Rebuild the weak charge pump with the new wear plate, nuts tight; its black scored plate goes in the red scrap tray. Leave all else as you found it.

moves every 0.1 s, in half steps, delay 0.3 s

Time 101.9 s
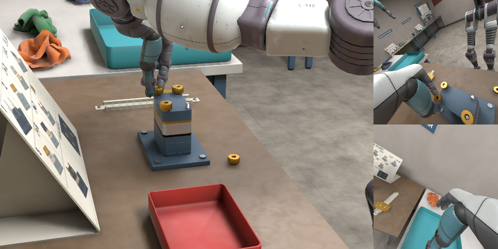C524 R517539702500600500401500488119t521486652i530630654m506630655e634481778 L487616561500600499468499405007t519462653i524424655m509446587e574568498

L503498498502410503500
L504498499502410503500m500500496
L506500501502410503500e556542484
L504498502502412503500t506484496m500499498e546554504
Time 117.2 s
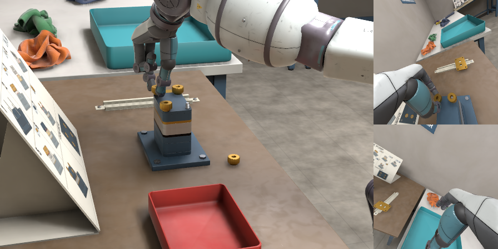C524 R517538702500600500401500488119t521486652i530630654m506630655e634481778 L487615560501600500573499431007t519462653i524424655m509446581e599581481

hold
L500500500498496501500t501500500i499500500
Lt501501500i499498500
L500500500t501504500i499496500
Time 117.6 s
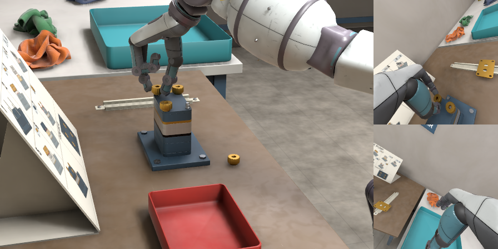C524 R517538702500600500401500488119t521486652i530630654m506630655e634481777 L488615560500600501593500463009t518464653i524422655m509446583e602586483

Lt501504500i500496500
Lm500500501
L500500500500518500500t501500500i500498500m500500505
L500500500500544500500t502499500m500500506
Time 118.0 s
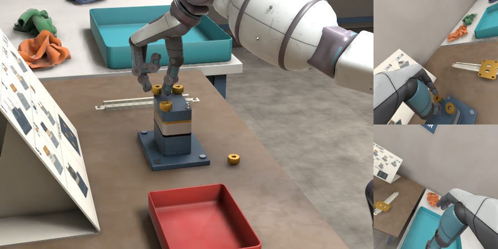C524 R517538702500600500401500488119t521486652i530630654m506630655e634481777 L488615560500600500594500465014t519467653i523419655m509446583e602586483

L499500498500566500500m500500503
L497502500500580500500m500500503e472456486
L496500501502588499500m500500503
L497498500502592499500
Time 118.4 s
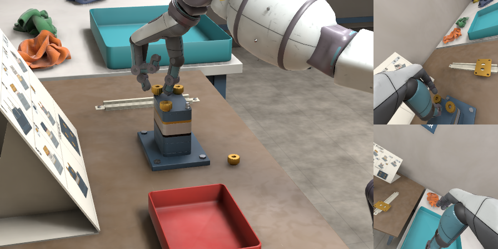C524 R517538702500600500401500488119t521486652i530630654m506630655e634481777 L488615560500600499585500447016t520468653i523417655m509446588e600582481

L500500503503596498500m499499503
L498500504500600497500
L498498504500604497500t501499500i500502500
L498498504500608497500t500495500i500505500
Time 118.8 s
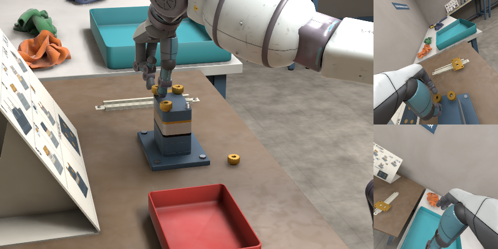C524 R517538702500600500401500488119t521486652i530630654m506630655e634481777 L488615560499600499538500407016t521468653i523417655m509446591e591575484

L501498504500606497500i500505500
L501498504498592497500t500496500i500505500
L500498503496570498500t500500501i501506500
L501498502496540498500t500498499i500504499
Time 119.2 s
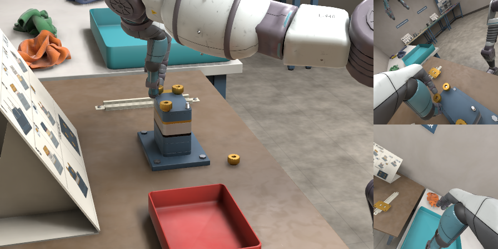C524 R517538702500600500401500488119t521486652i530630654m506630655e634481777 L488616560499600501474500403014t521466653i523419655m508446593e579571494

L502498499499512498500t501491498i502509497m500500497
L500500497499484498500t501485495i502514495m501501496
L499500498499462498500t502484495i502515495e521508471
L500500497500438500500t502484495i502516495m500500496
